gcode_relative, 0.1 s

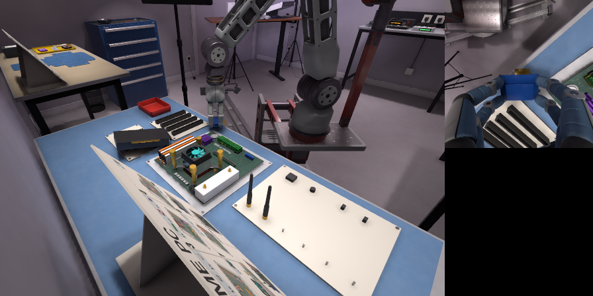R 398 -403 30, -9 -1 -100, 99 5 -9, 52, tips 18 -32 146, 18 36 147, -18 36 146, -18 -34 146. Base. Camera 1159 -365 439, -81 -1 -59, -1 100 -1

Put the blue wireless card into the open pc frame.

G91 G1 X3.4 Y1.1 Z7.3 A-0.7 B-0.4 C-7.5 S36.6
